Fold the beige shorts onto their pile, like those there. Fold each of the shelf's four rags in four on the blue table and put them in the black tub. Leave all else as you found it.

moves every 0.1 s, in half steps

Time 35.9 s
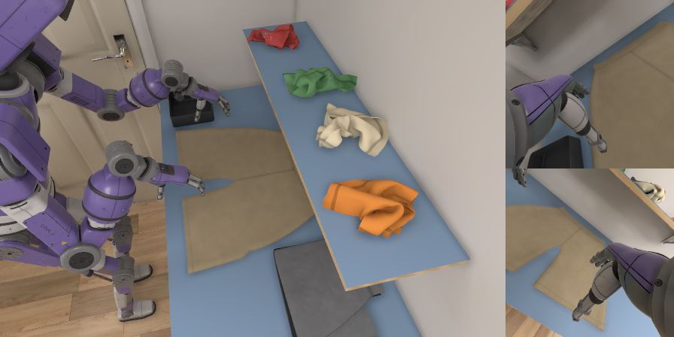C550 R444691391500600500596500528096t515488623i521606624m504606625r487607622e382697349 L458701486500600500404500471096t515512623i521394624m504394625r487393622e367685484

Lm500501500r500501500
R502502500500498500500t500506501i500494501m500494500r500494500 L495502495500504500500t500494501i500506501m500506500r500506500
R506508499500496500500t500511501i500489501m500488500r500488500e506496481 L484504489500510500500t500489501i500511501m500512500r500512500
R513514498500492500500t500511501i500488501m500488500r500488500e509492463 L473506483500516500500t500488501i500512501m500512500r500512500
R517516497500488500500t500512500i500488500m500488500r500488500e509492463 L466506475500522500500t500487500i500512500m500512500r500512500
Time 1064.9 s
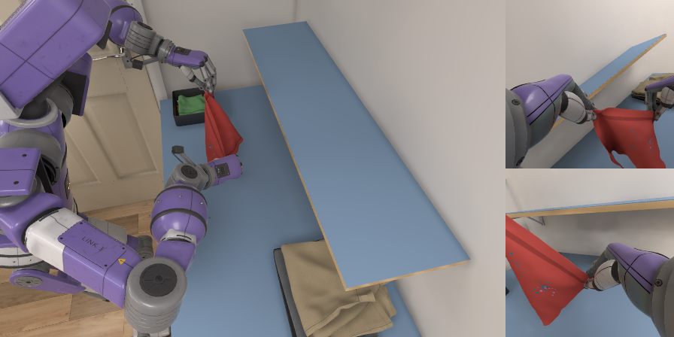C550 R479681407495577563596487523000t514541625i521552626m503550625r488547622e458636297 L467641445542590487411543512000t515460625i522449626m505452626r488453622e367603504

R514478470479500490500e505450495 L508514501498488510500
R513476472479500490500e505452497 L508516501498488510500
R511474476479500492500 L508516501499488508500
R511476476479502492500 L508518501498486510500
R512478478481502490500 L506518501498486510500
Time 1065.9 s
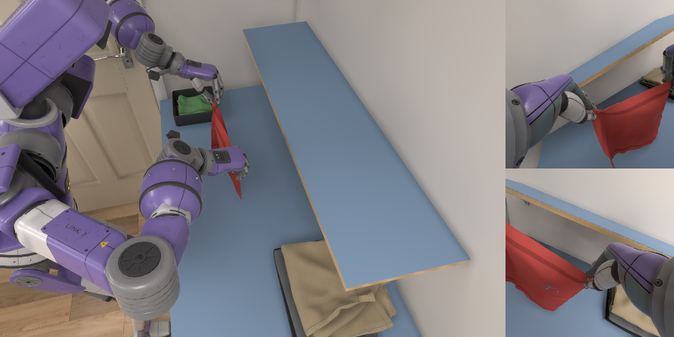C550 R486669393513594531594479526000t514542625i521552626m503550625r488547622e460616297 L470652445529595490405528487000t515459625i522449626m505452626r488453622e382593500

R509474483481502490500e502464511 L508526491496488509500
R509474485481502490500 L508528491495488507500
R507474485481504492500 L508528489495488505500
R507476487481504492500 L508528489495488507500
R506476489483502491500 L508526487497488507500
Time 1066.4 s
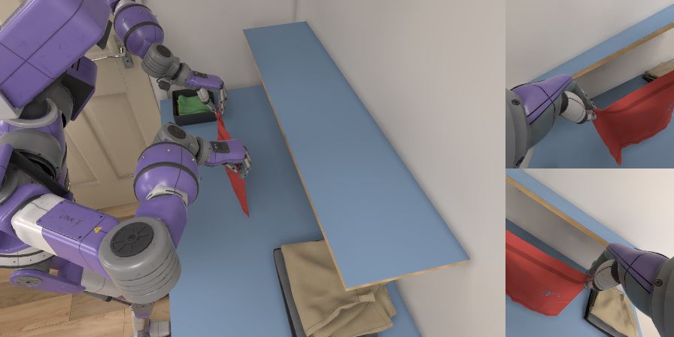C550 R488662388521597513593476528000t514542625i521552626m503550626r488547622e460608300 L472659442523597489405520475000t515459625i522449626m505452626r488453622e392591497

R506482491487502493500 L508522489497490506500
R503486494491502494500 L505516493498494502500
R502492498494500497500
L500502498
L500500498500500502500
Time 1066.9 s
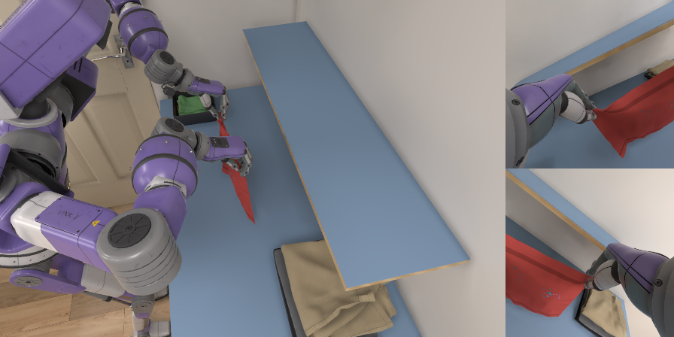C550 R489659387525597507592474529000t514542625i521552626m503550626r488547622e461605302 L473662440522597489406518471000t515459625i522449626m505452626r488453622e397591495

hold
L500500500500500500500
hold
hold
hold
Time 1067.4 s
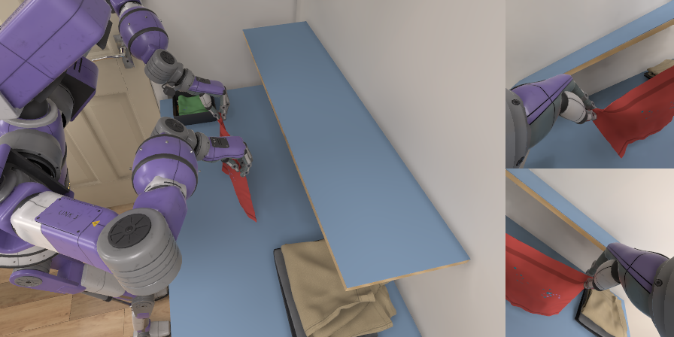C550 R489659387525597507592474529000t514542625i521552626m503550626r488547622e461605302 L473662440522597489406518471000t515459625i522449626m505452626r488453622e397591494

hold
hold
hold
hold
hold
hold
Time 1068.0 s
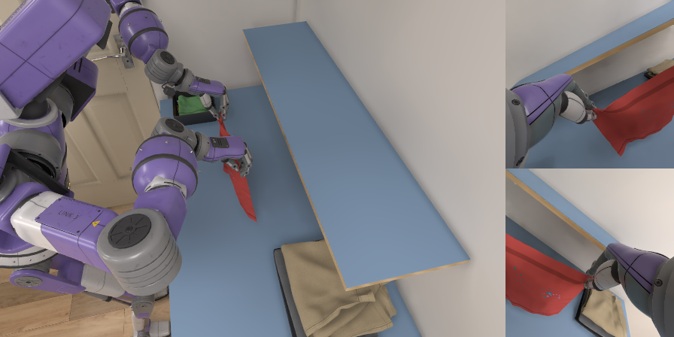C550 R489659387525597508592474529000t514542625i521552626m503550626r488547622e461605302 L473662440522597489406518471000t515459625i522449626m505452626r488453622e397591494

hold
hold
hold
hold
hold
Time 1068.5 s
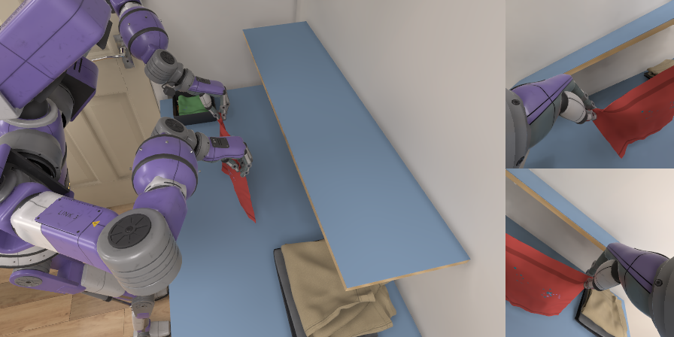C550 R489659387525597508592474529000t514542625i521552626m503550626r488547622e461605302 L473662440522597489406518471000t515459625i522449626m505452626r488453622e397591494

hold
hold
hold
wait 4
L498500500
R496502497500500502500 L494500499500500502500
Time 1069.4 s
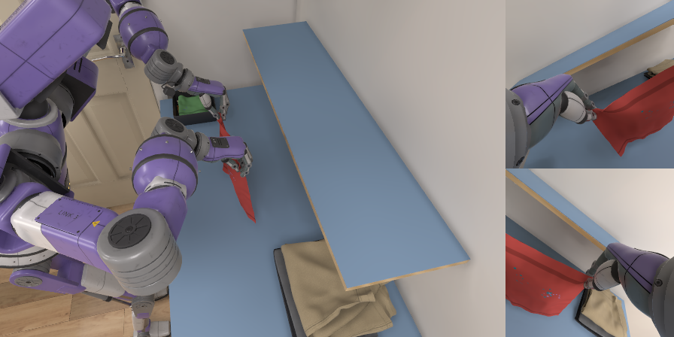C550 R489659387524597507592474529000t514542625i521552626m503550626r488547622e461605302 L473662440521597489406517471000t515459625i522449626m505452626r488453622e397591494

R491504494499500504500 L493502497499500504500
R485504491499500508500 L487502493499500508500
R484504489498500510500 L483502491498500510500
R482506488498500510500e494490489 L479502490496500509500
R480508486498500512500 L478502490496500509500
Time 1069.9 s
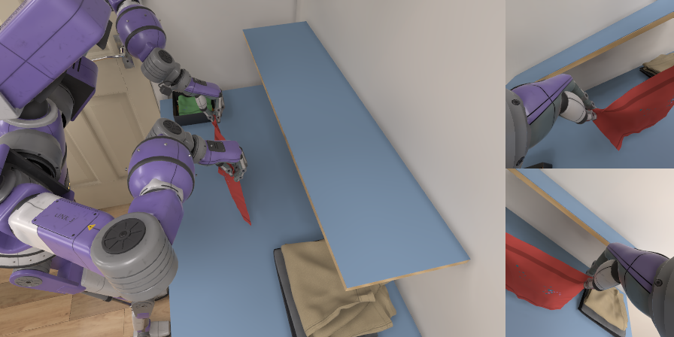C550 R484661384517598506594482529000t514542625i521552626m503550626r488547622e460605300 L468663438514598486405510471000t515459625i522449626m505452626r488453622e396590494

R478506486498500512500 L478504490498500512500
R478506486498500512500 L479504490498500512500
R480508486498500512500 L479504490498500512500
R480508486498500512500 L478504490498500510500
R480506486497500514500 L478504490498500512500
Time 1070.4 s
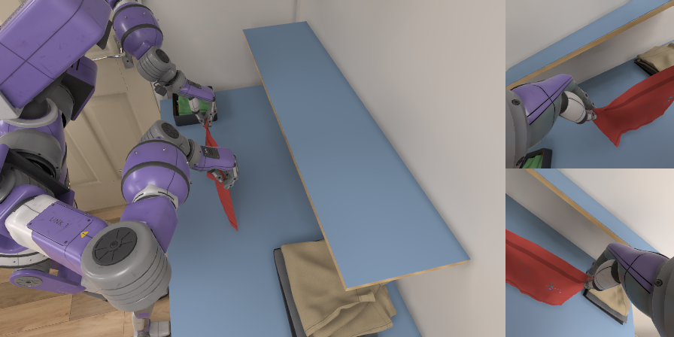C550 R478663380506600504595493529000t514542625i521552626m503550626r488547622e458604296 L462664435504599484404499470000t515459625i522449626m505452626r488453622e396587493

R480506486498500512500 L480502488498500512500
R480508486498500510500 L482502488498500510500
R482508488498500510500 L481504490496500509500
R487504492496500509500 L485504493497500507500
R491502494 L489502496499500506500
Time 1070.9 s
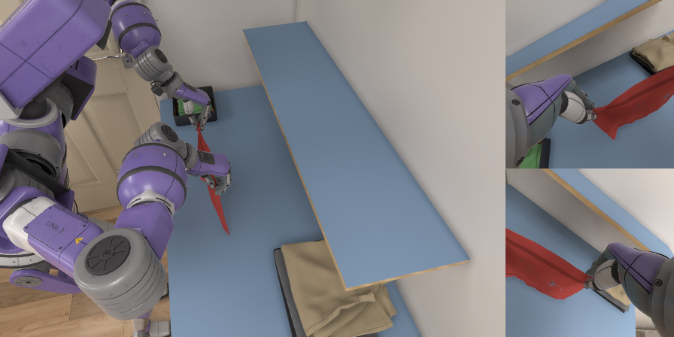C550 R473665377497600502596503529000t514542625i521552626m503550626r488547622e456605294 L457665433496598482405490471000t515459625i522449626m505452626r488453622e396586492

R494502497499500504500
hold
R500500498500500500500
hold
hold
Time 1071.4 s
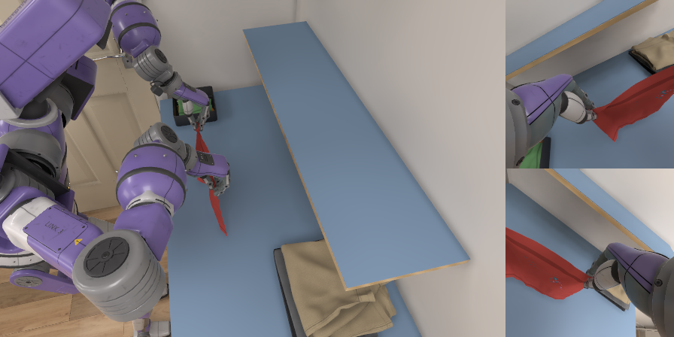C550 R473665377496600502595504530000t514542625i521552626m503550626r488547622e456605293 L456665433495598482405489471000t515459625i522449626m505452626r488453622e396585492

hold
hold
hold
hold
hold
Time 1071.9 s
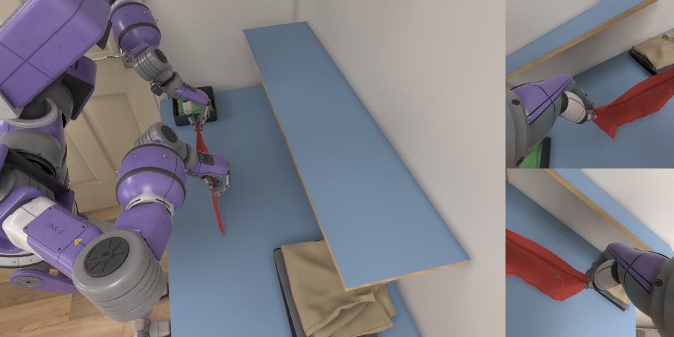C550 R473665377496600502595504530000t514542625i521552626m503550626r488547622e456605293 L456665433495598482405489471000t515459625i522449626m505452626r488453622e396585492

hold
hold
hold
hold
hold
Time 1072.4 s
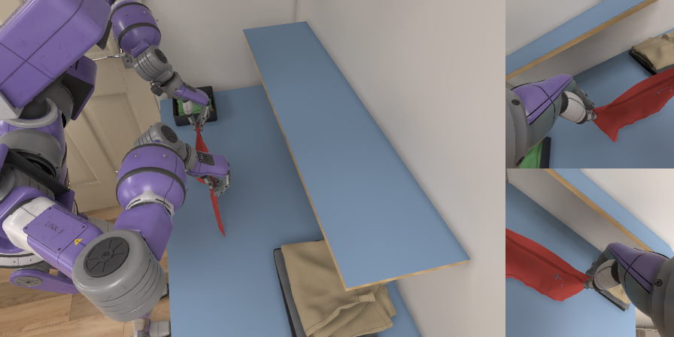C550 R473665377496600502595504530000t514542625i521552626m503550626r488547622e456605293 L456665433495598482405489471000t515459625i522449626m505452626r488453622e396585492

hold
hold
hold
hold
hold
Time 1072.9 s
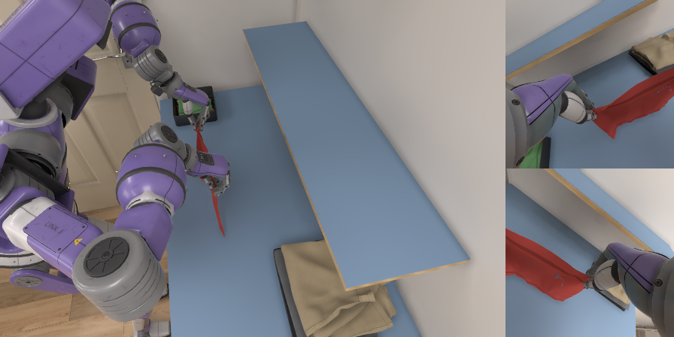C550 R473665377496600502595504530000t514542625i521552626m503550626r488547622e456605293 L456665433495598482405489471000t515459625i522449626m505452626r488453622e396585492

hold
hold
hold
hold
hold
